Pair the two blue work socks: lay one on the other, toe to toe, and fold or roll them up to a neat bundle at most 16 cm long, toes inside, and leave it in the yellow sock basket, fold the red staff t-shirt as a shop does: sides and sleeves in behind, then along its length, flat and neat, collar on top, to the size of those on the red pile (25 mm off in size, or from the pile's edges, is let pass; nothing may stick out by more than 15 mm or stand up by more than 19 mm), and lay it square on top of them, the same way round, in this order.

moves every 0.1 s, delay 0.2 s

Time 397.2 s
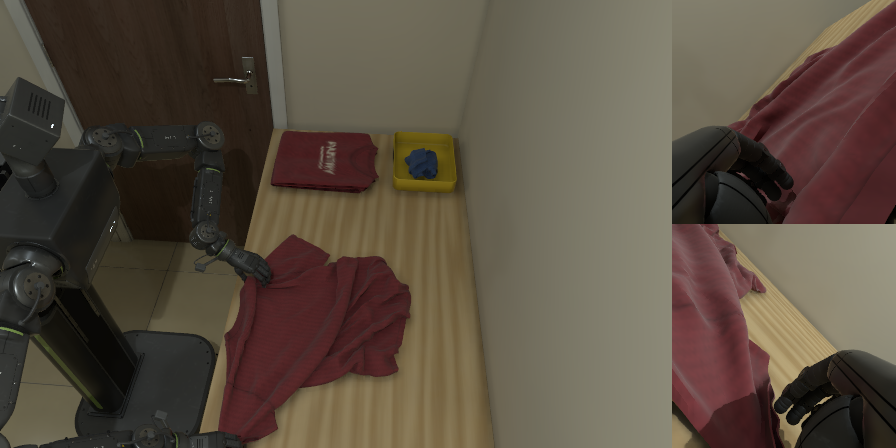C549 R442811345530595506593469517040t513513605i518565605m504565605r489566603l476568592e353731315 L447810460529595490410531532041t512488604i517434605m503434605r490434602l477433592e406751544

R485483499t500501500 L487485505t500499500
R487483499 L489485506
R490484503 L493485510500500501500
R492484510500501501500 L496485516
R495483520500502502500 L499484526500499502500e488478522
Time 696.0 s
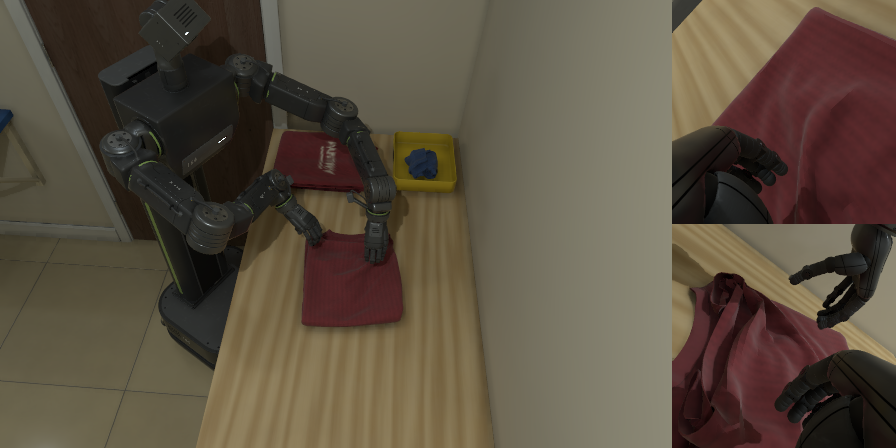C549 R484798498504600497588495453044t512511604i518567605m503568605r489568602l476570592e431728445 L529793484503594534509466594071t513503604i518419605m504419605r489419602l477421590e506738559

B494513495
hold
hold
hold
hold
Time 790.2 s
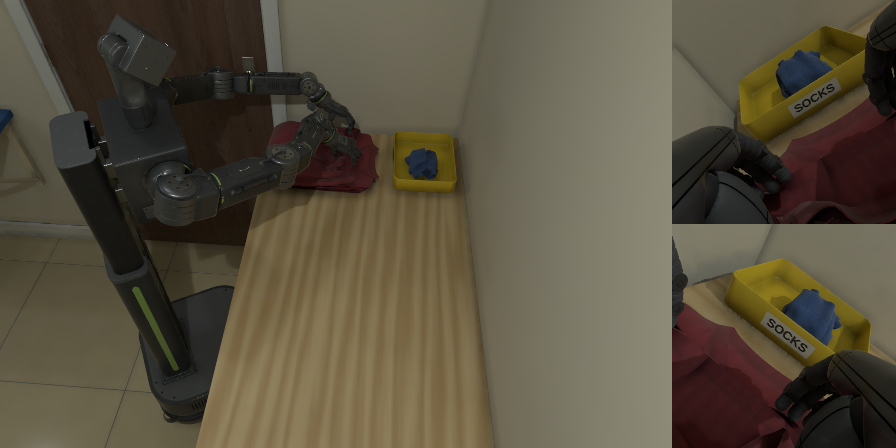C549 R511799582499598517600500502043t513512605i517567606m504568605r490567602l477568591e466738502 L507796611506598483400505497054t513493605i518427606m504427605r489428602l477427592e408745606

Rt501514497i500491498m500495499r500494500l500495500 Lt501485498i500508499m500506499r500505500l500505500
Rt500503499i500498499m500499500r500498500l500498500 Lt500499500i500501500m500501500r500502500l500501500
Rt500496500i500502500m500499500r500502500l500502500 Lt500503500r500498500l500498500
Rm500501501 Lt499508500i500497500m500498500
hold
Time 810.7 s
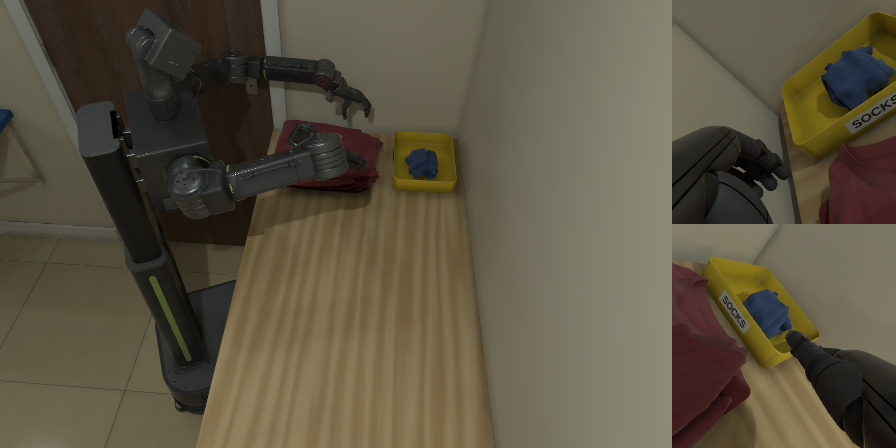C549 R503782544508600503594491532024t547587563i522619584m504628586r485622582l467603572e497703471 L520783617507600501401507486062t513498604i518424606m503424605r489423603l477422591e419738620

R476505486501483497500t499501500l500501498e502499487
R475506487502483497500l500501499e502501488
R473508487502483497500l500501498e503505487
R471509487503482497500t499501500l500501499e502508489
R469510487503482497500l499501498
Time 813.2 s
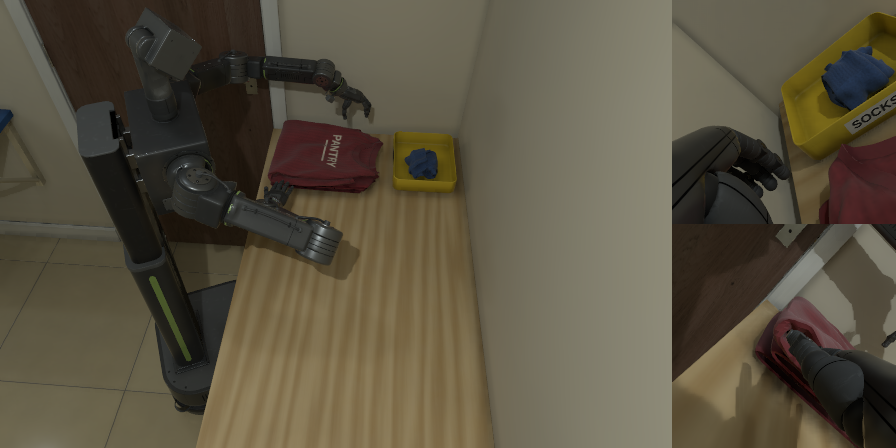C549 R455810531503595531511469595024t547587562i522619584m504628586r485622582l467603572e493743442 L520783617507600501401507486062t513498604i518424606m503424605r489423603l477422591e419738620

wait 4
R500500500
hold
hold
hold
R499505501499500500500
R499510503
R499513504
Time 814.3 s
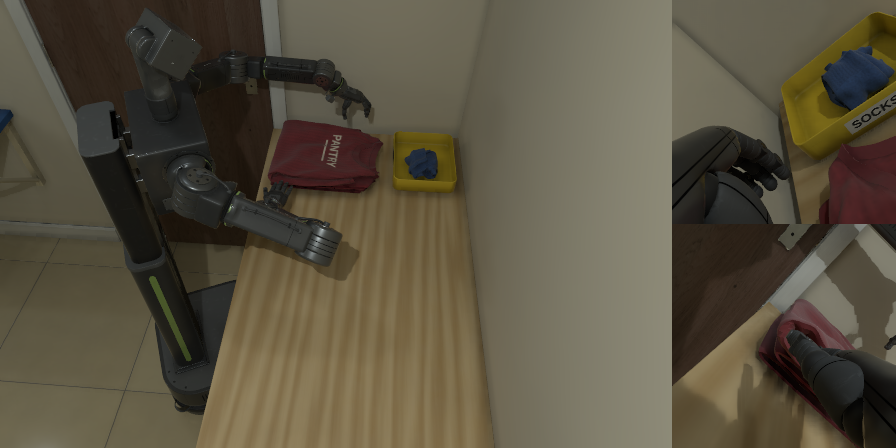C549 R455811531503595531510469595024t547587562i522619584m504628586r485622582l467604570e493743442 L520783617507600501401507486062t513498604i518424606m503424605r489423603l477422591e419738620

R500512505499500500500
R500508507
R500503508
R500500510
R500499511
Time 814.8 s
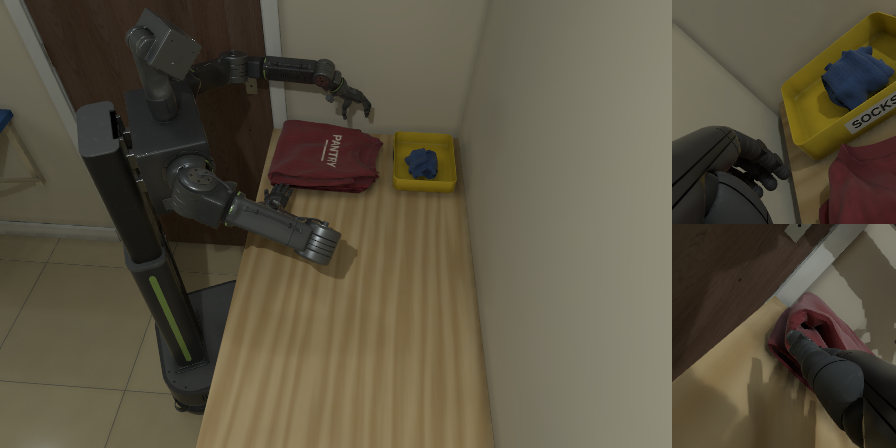C549 R455815534503596529510471595024t547587562i522619584m504628586r485622582l467604570e493746445 L520783617507600501401507486062t513498604i518424606m503424605r489423603l477422591e419738620

R500499512
R501498512e503496516
R501498513e503496517
R501497513m499500500e503496516
R500498514e502498514
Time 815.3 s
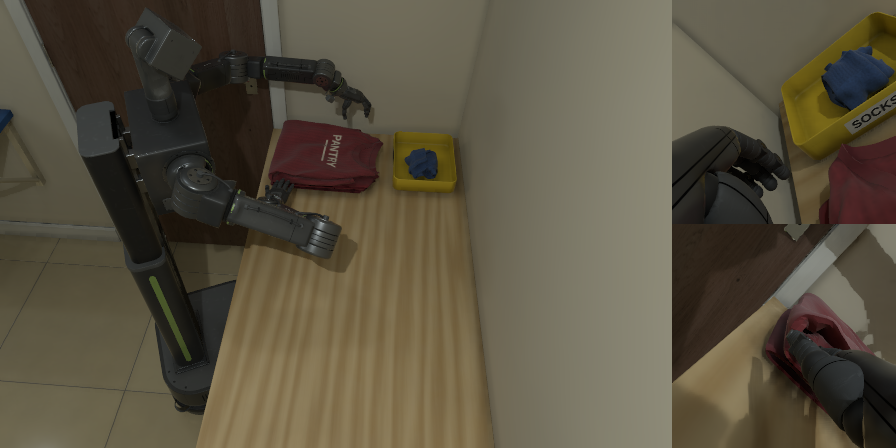C549 R456815540503596529510470595024t547587562i522619584m504629586r485622582l467604570e494746451 L520783617507600501401507486062t513498604i518424606m503424605r489423603l477422591e419738620

R500497513
R500497512
R500498510
R500498506
hold
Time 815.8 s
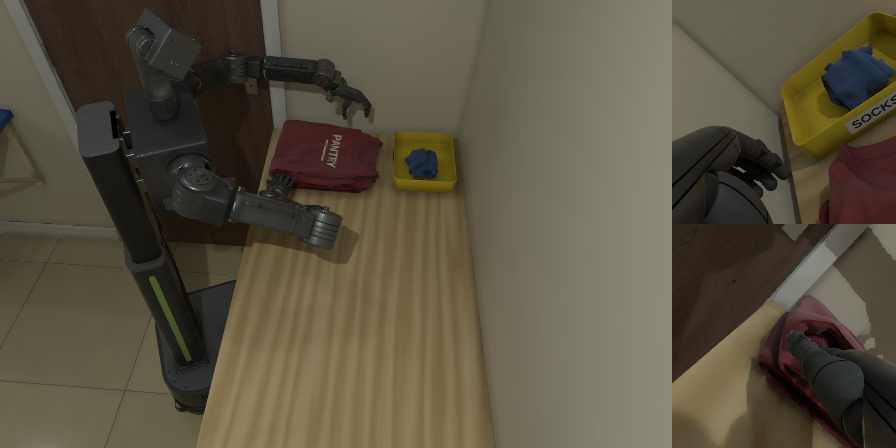C549 R456814545503596529510471595024t547587562i522619583m503629586r485622582l467604570e494745457 L520783617507600501401507486062t513498604i518424606m503424605r489423603l477422591e419738620

Rm501500500
Ri501502497
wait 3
R499499496i500502498
R499498492
R498497487
R498497484i500502498
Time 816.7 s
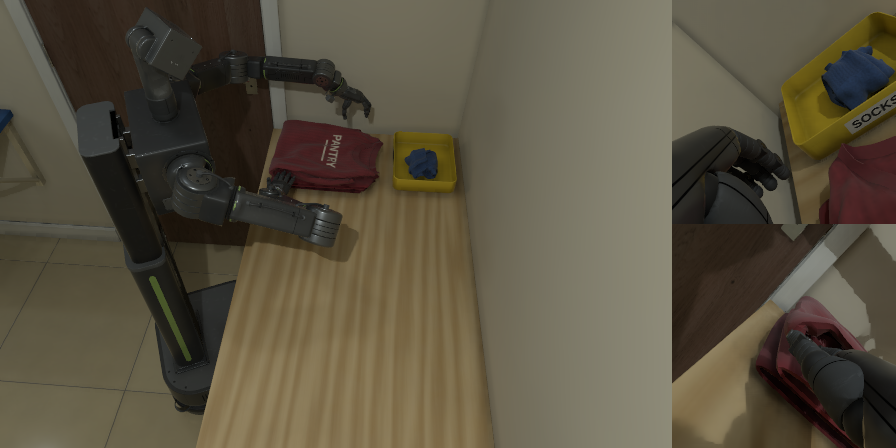C549 R456814545503596529510470595025t547587562i522620583m504629586r485622582l467604570e494745456 L520783617507600501401507486062t513498604i518424606m503424605r489423603l477422591e419738620

R499497480
R501498478
R504499477
R507499478e501491480
R512500483e501490483
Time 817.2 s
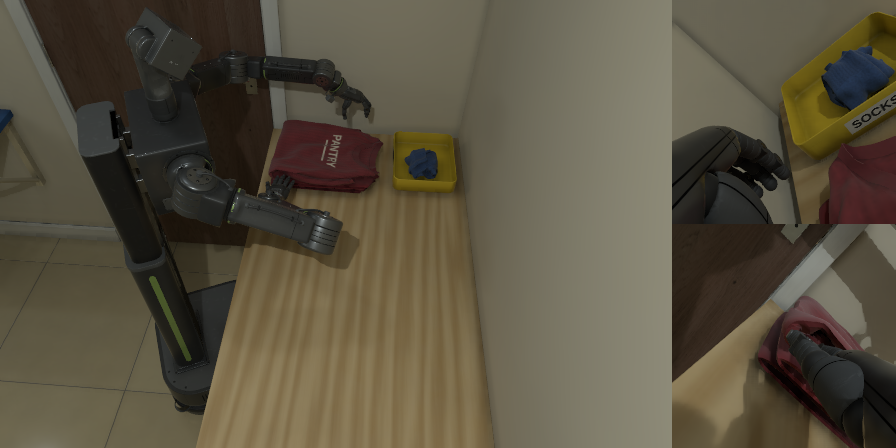C549 R456813538503596529510470595025t547587562i522621581m504629586r485622582l467604570e494744448 L520783617507600501401507486062t513498604i518424606m503424605r489423603l477422591e419738620

R517502488
R524504491
R528504493
R528504494
R525504495
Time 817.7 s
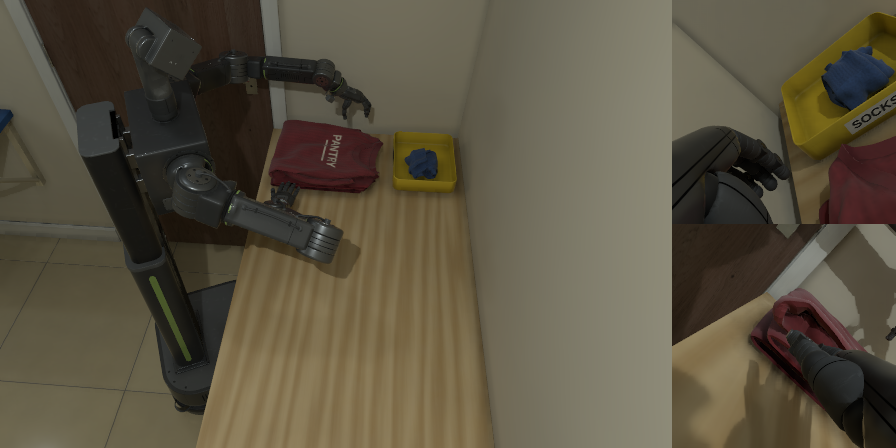C549 R463813532503596529510470595025t547587562i522621581m504629586r485622582l467604570e494741441 L520783617507600501401507486062t513498604i518424606m503424605r489423603l477422591e419738620

R517503496
hold
hold
hold
hold
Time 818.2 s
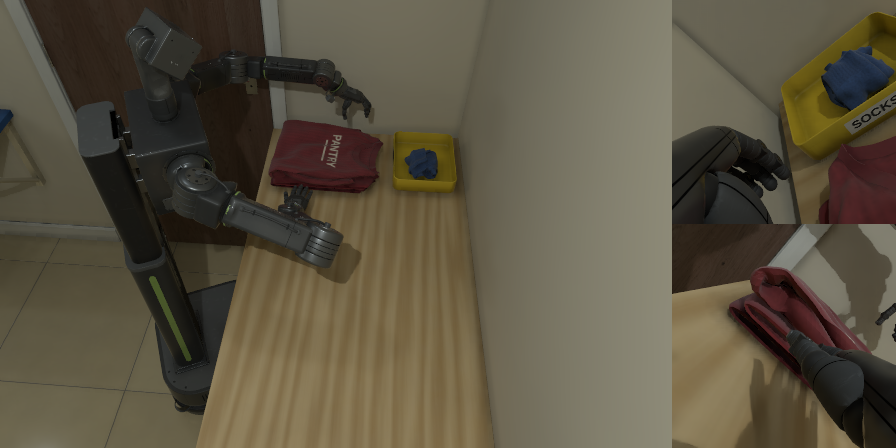C549 R471815531503596529510471595025t547587562i522621581m504629586r485622582l467604570e494739438 L521783617507600501401507486062t513498604i518424606m503424605r489423603l477422591e419738620

R506499499
R515499499
R523499499
R527500499
R526499500
R522499501
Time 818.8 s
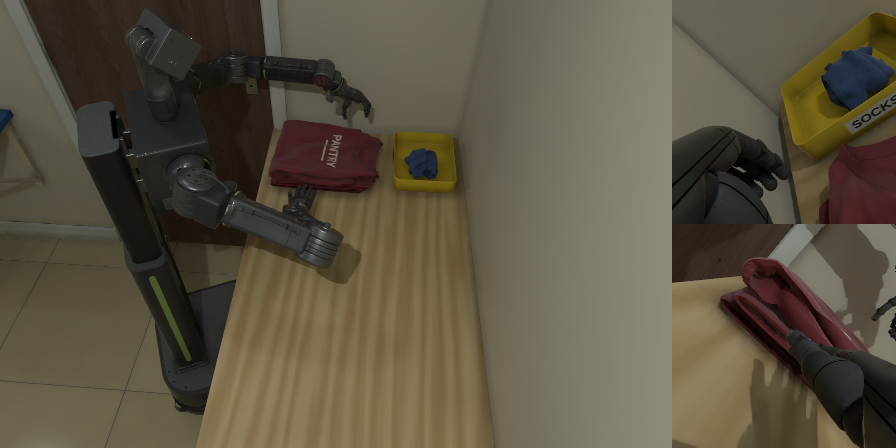C549 R477815531503596529510471595025t547587562i522621581m504629586r485622582l467604570e494738437 L520783617507600501401507486062t513498604i518424606m503424605r489423603l477422591e419738620

R516499504
R510500508
R506499512
R504499515e506496519
R502499515e506495520
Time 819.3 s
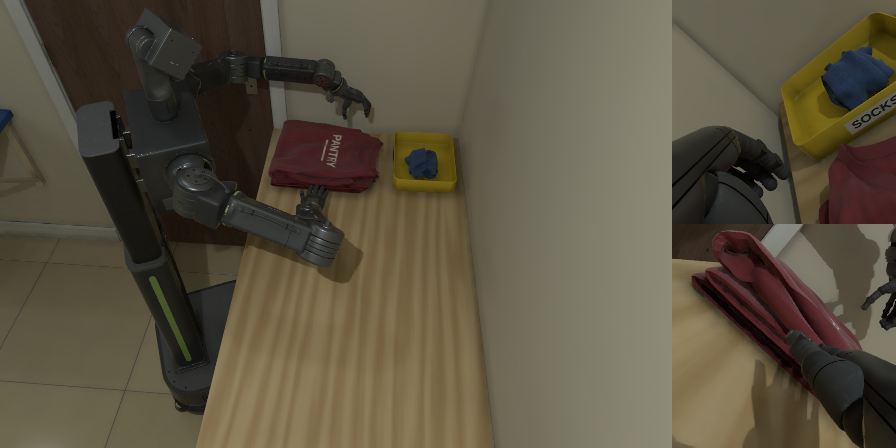C549 R485815533503596529510471595025t547587562i522621581m504629586r485622582l467604570e495737439 L520783616507600501401507486062t513498604i518424606m503424605r489423603l477422591e419738620

R501499515e505496518
R501498512e503498514
R500498509e502499511
R500497502e501498503
R499498495e500498496
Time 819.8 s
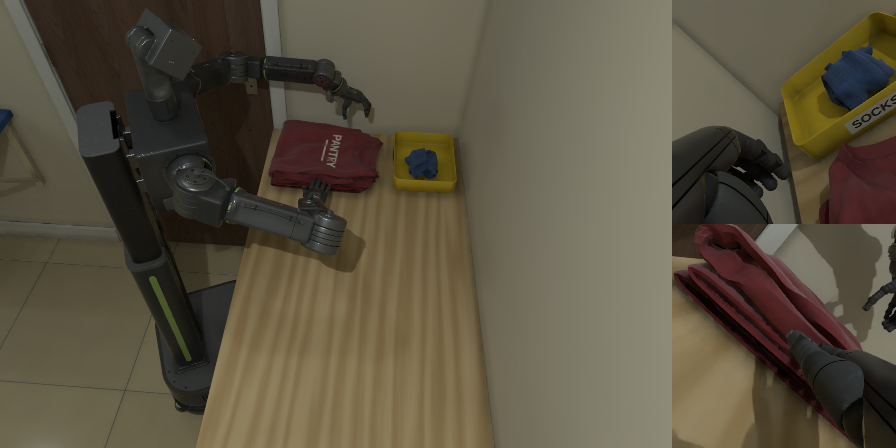C549 R486815539503596529510471595025t547587562i522621581m504629586r485622582l467604570e497735445 L521783617507600501401507486062t513498604i518424606m503424605r489423603l477422591e419738620

R500498488e498500488
R500498483e497500484
R501498483e497499483
R503498485e497499485
R510498488
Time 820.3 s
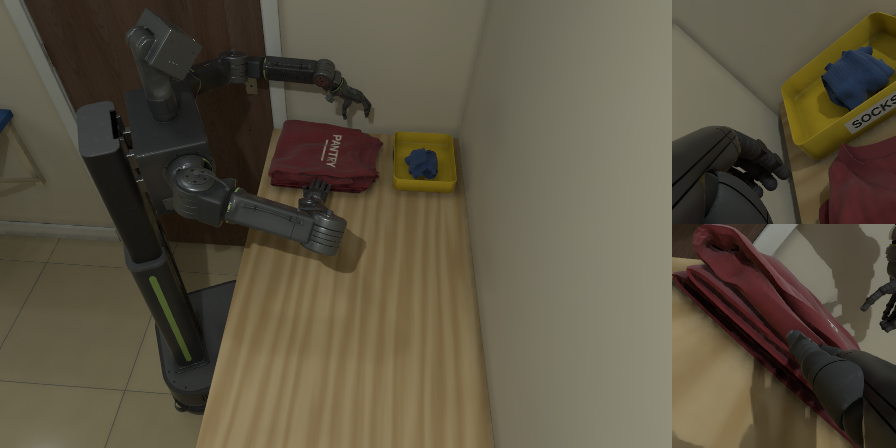C549 R486814536503596529510470595025t547587562i522621581m504629586r485622582l467604570e496735441 L520783617507600501401507486062t513498604i518424606m503424605r489423603l477422591e419738620

R518499492
R530499493
R538499494
R538498495
R532499496
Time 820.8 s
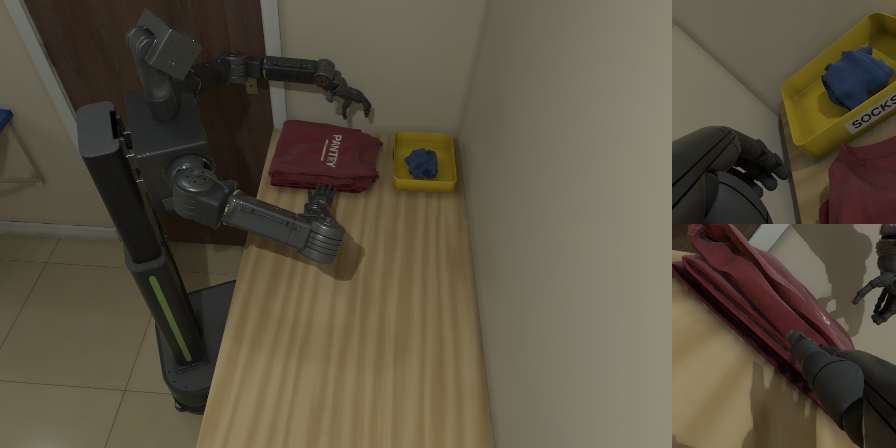C549 R495813532503596529510470595025t547587562i522621581m504629586r485622582l467604570e495734437 L520783617507600501401507486062t513498604i518424606m503424605r489423603l477422591e419738620

R522499501
R513499506
R507499512
R505499515
R502499517
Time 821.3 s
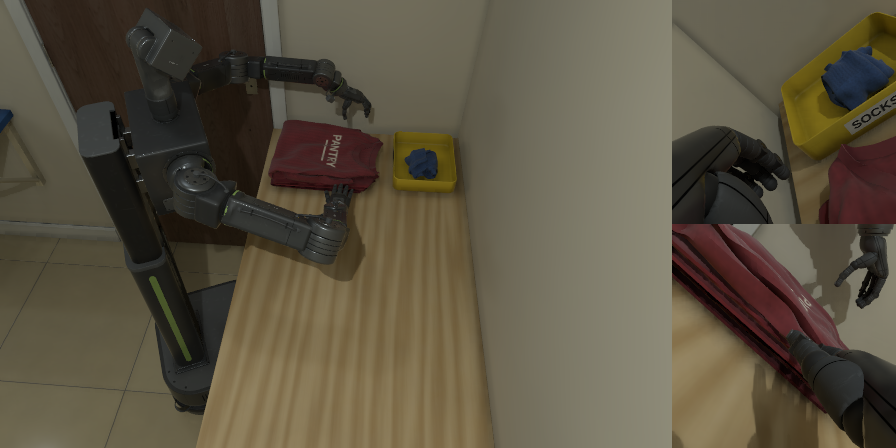C549 R505813532503596529510471595025t547587562i522621581m504629586r485622582l467604570e496734439 L521783616507600501401507486062t513498604i518424606m503424605r489423603l477422591e419738620

R501499516
R500499513
R500499509
R499498502
R499498495
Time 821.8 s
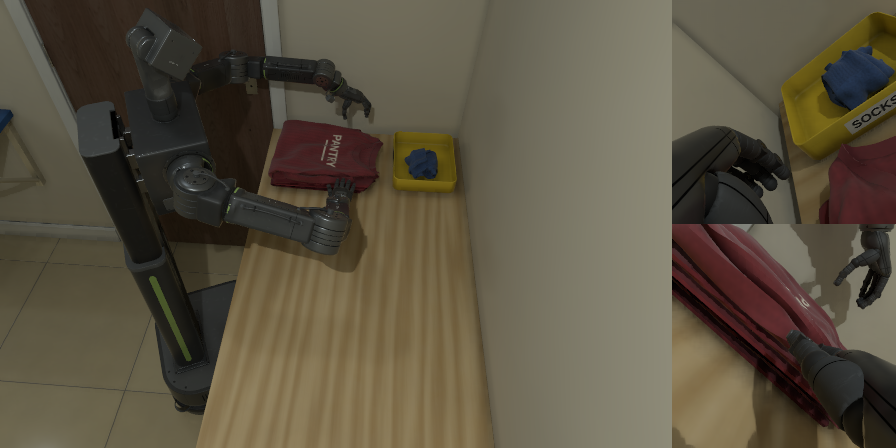C549 R506813539503596529510471595025t547587562i522621581m504629586r485622582l467604570e497734445 L521783617507600501401507486062t513498604i518424606m503424605r489423603l477422591e419738620

R498498487m499500500
R498498481
R498498479
R498498481
R498498487
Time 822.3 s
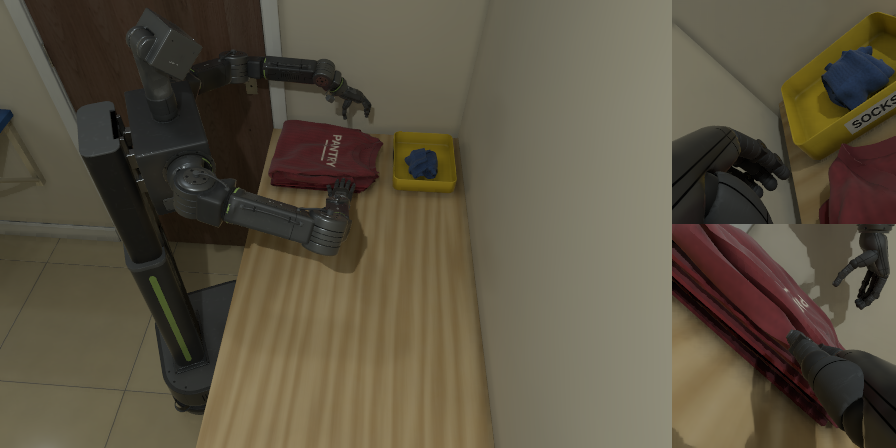C549 R505813534503596529510470595025t547587562i522621581m503629585r485622582l467604570e496733440 L520783617507600501401507486062t513498604i518424606m503424605r489423603l477422591e419738620

hold
hold
hold
hold
R493489502
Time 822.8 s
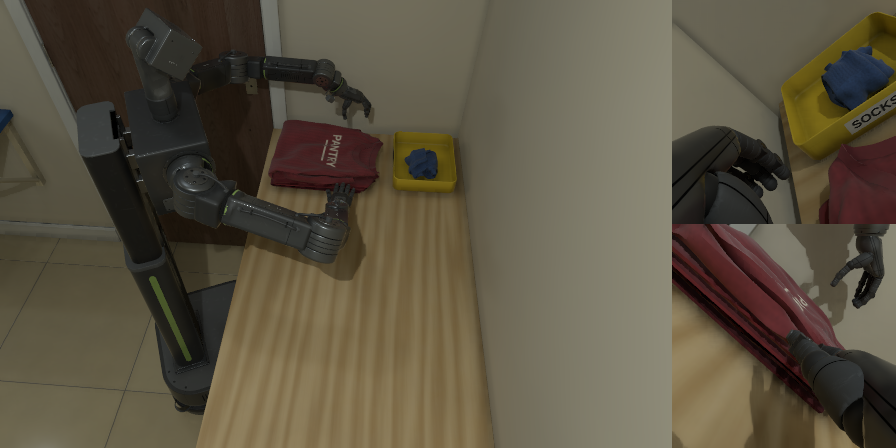C549 R505812531503596529510470595025t547587562i522621581m503629585r485622582l467604570e495733437 L521783617507600501401507486062t513498604i518424606m503424605r489423603l477422591e419738620

R487478504
R481471507m501500500
R477471510
R475477515e507476518
R474484521500501500500e507483526
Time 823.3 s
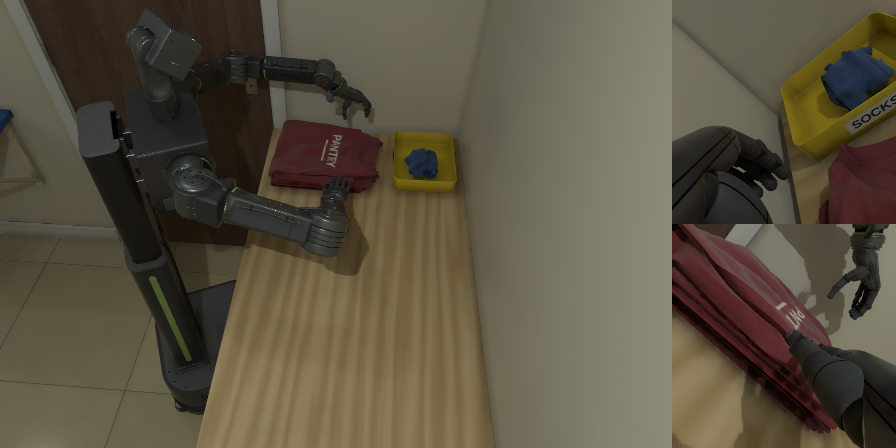C549 R500804533503595529510470595025t547587562i522621581m504629585r485622582l467604570e497725438 L520783616507600501401507486062t513498604i518424606m503424605r489423603l477422591e419738620

R474490530500502500500e506493533
R473493538501503500500e505500540
R472494545502504500500e504501546
R472495550502505500500e501505553
R473495554502505500500e498504556
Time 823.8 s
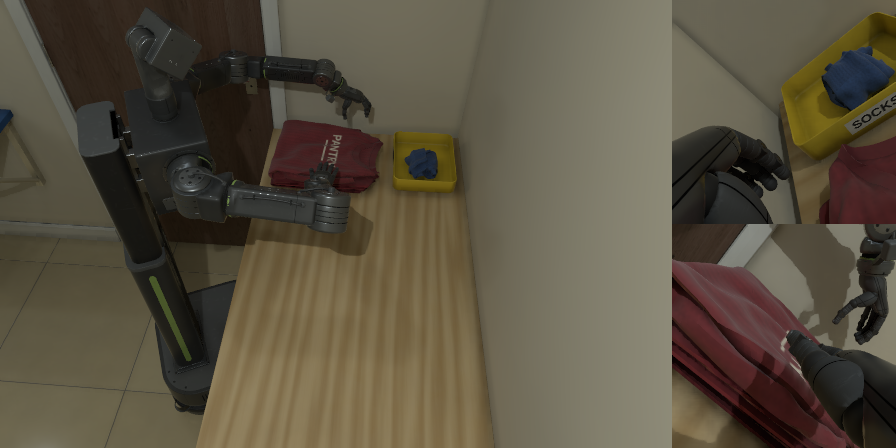C549 R489800547504595530514470594025t547587562i522621581m504629585r485622582l467604570e500722452 L520783617507600501401507486062t513498604i518424606m503424605r489423603l477422591e419738620

R473496556502504500500e494508556
R474497554502504499500e490516552
R475497553e488523543
R476498551e485522543
R477499551
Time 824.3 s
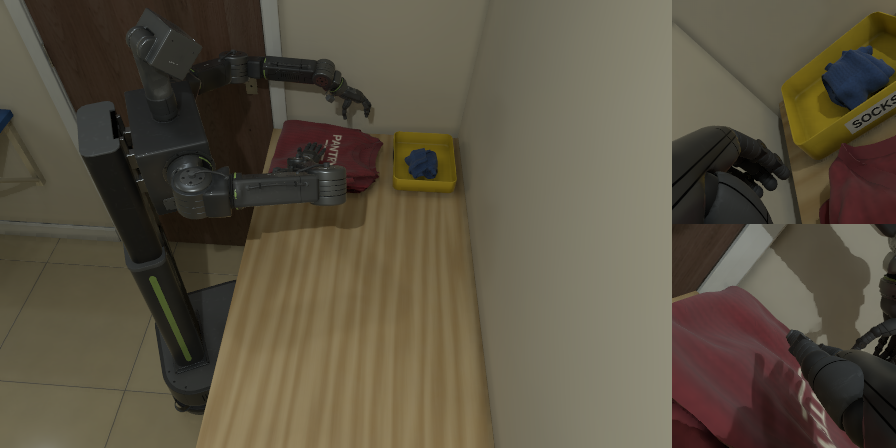C549 R478798570506595531519468593025t547587562i522621581m504629585r485622582l467604570e497726475 L520783617507600501401507486062t513498604i518424606m503424605r489423603l477422591e419738620

R477500553e479516545
R477500555e475523543
R477501555e471530539
R478502553e467535537
R481502548e465535534
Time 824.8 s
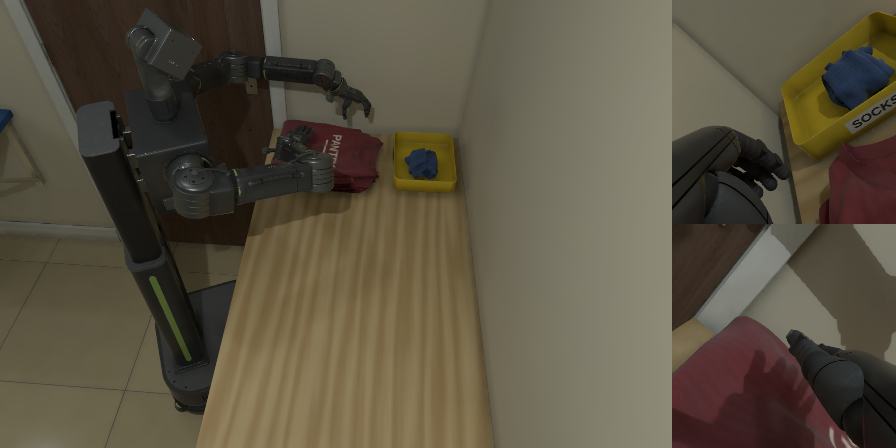C549 R468799593507595531519468593025t547587562i522621581m504629585r485622582l467604570e487734494 L520783617507600501401507486062t513498604i518424606m503424605r489423603l477422591e419738620

R484503543e465530529
R488504534e469525523
R492506525e473521517
R496509515e479519510
R498512508e483518505
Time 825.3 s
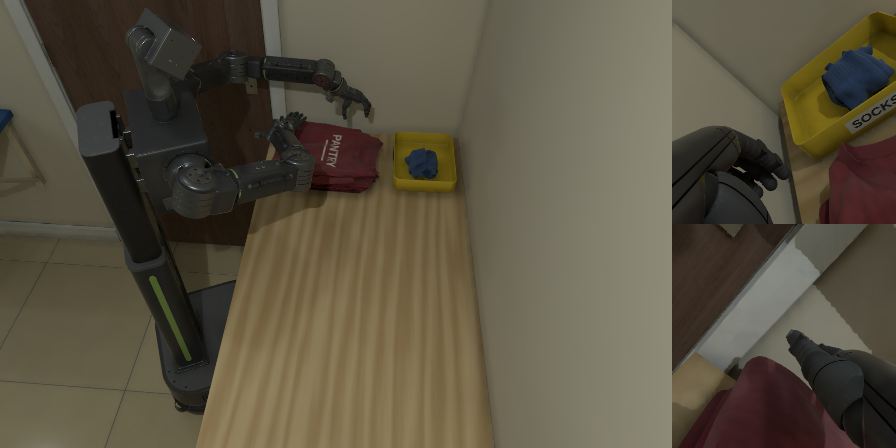C549 R462801611506595531519468593025t547587562i522621581m504629585r485622582l467604570e474745505 L520783617507600501401507486062t513498604i518424606m503424605r489423603l477422591e419738620

R500516503e485519502
R500518501e485520500
R500517499e486519499
R500516497e488516498
R500512496e491513497
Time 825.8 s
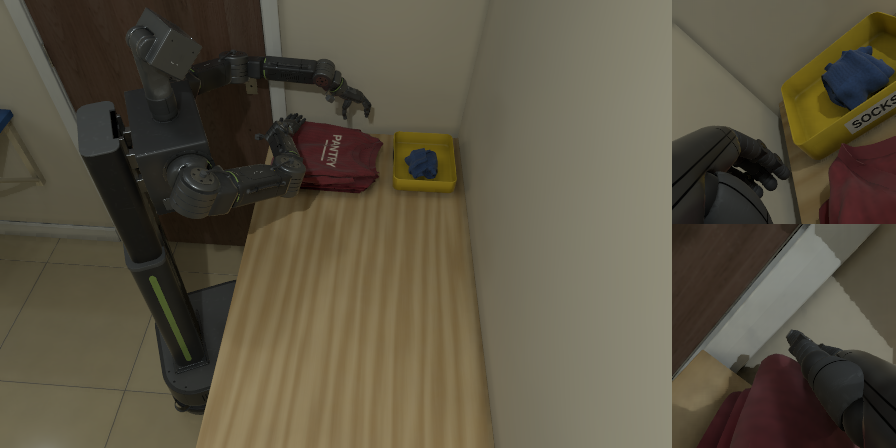C549 R461807614507595532519468593025t547587562i522621581m504629585r485622582l467604570e468753506 L520783617507600501401507486062t513498604i518424606m503424605r489423603l477422591e420738620

R500510495e493511497
R499505494e496510495
R499503493e498509494
R498501492e500509492
R499500491e500509492
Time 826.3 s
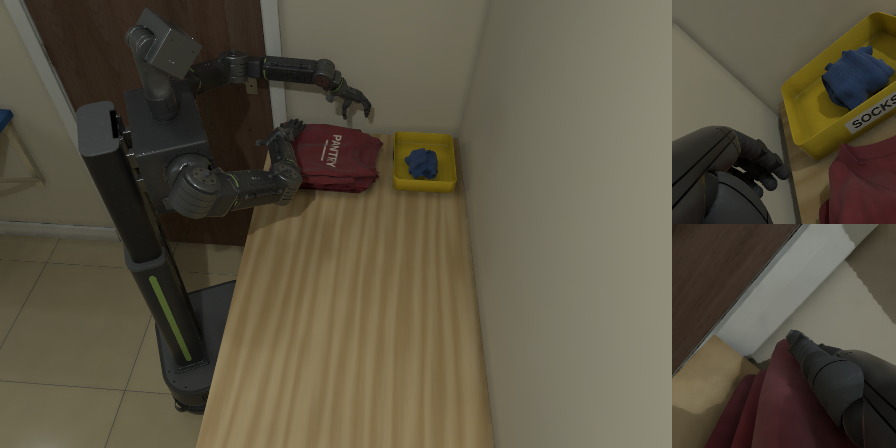C549 R461811612507595532519467592025t547587562i522621581m504629585r485622582l467604570e465758504 L520783617507600501401507486062t513498604i518424606m503424605r489423603l477422591e420738620

R499499491e500509492
R499499492e500507493
R499496494e501504495
R500494495
R500490496
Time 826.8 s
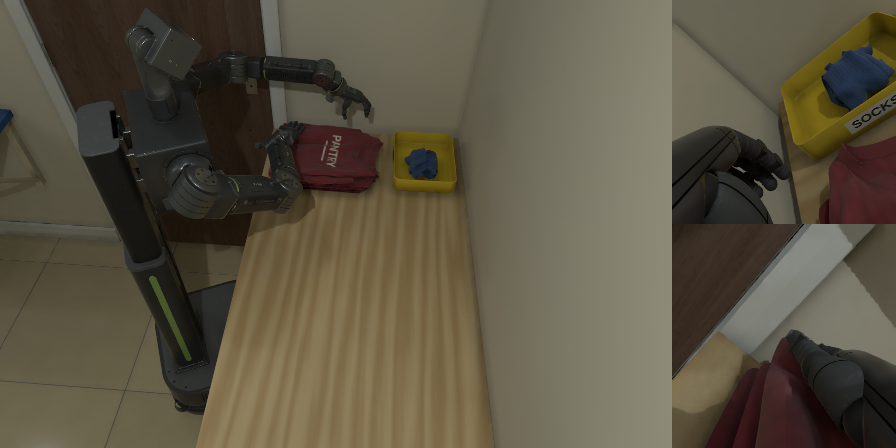C549 R461811609507594532520467592025t547587562i522621581m504629585r485622582l467604570e466762501 L520783617507600501401507486062t513498604i518424606m503424605r489423603l477422591e420738620

R502487497
R507486499
R515486501
R524487503
R530487505
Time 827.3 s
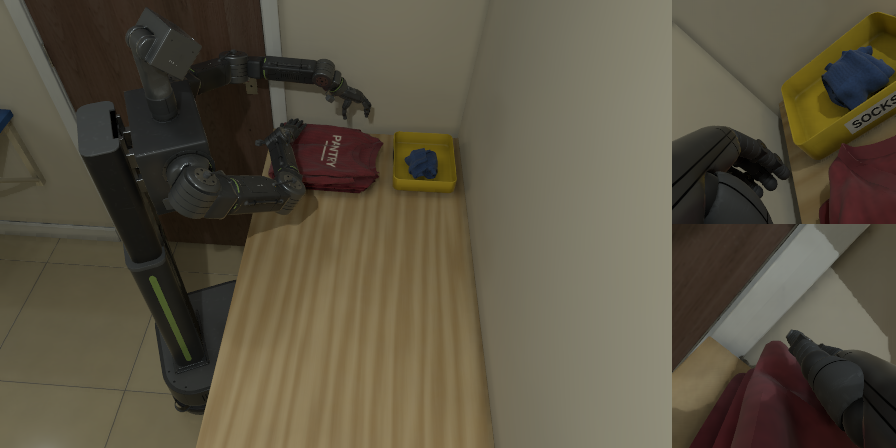C549 R463807609507594532519467592025t547587562i522621581m504629585r485622582l467604570e468760500 L520783617507600501401507486062t513498604i518424606m503424605r489423603l477422591e420738620

R532488505
R530489505
R520492503
hold
hold
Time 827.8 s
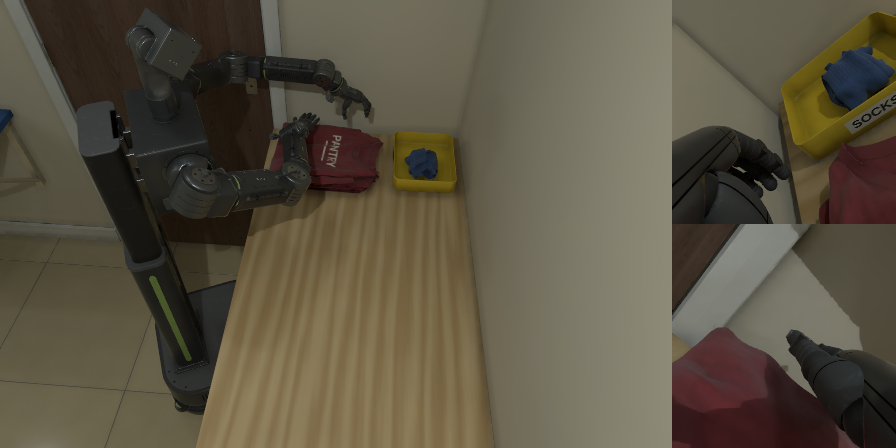C549 R476802611507595532519467593025t547587562i522621581m504629585r485622582l467604570e472753502 L521783617507600501401507486062t513498604i518424606m503424605r489423603l477422591e419738620

hold
R499499498
hold
R500500497 L500499497
R502500496500501500500 L502499495500501500500 B500500503
R504499494 L504499492 B500501506
R506499491500502500500 L507499489500502500500 B501501509
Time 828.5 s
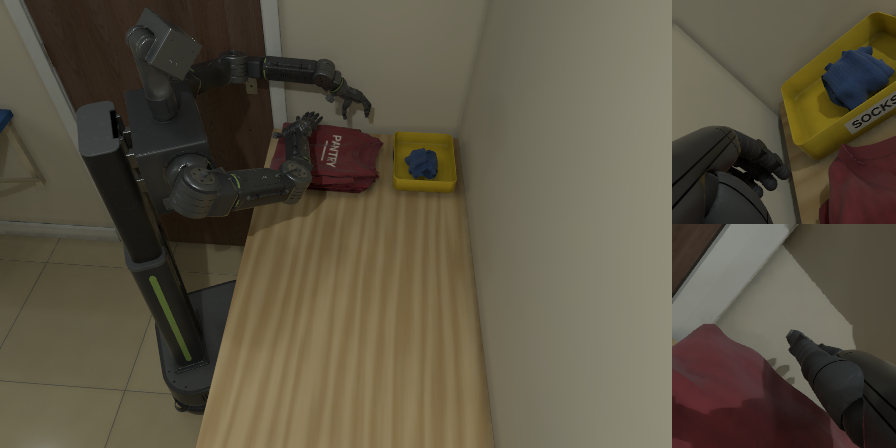C549 R476802611507594532519467592025t547587562i522621581m504629585r485622582l467604570e472753502 L520783617507600501401507486062t513498604i518424606m503424605r489423603l477422591e419738620

R509499489500503500500 L509499485500503500500 B501501511
R512500486500504500500 L512499481500504500500 B501501513
R514499484500504500500 L515499478500504500500 B501502516
R515499482500504500500e511501485 L516499475500504499500 B501502518
R517499481500505500500e512501484 L518499473500505499500 B501502520
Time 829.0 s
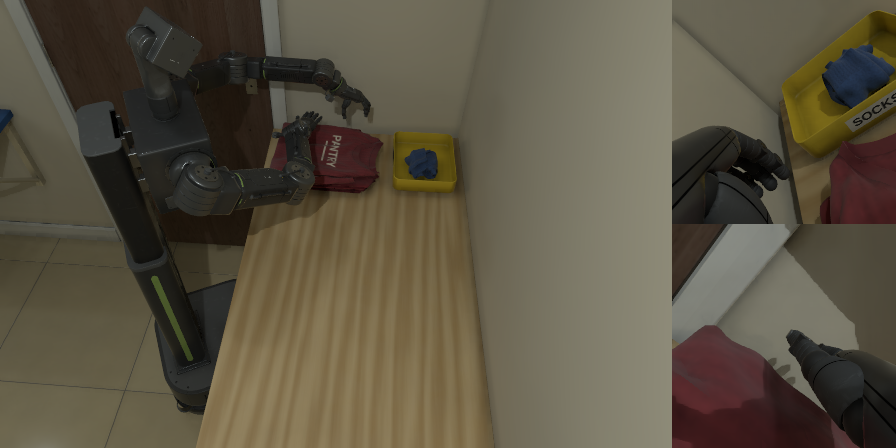C549 R476802612507595532519467593025t547587562i522621581m504629585r485622582l467604570e475754503 L520783617506600501401506486062t513498604i518424606m503424605r489423603l477422591e419739619

R519499479500505500500 L519499471500505499500 B501503521
R520499477500506500500 L521498469501505500500 B501503522
R521500477500506500500 L521499469501505500500 B501502523
R521499477500506500500 L522499467500506500500 B501502523
R521499477500505500500 L522499467500506500500 B501503522
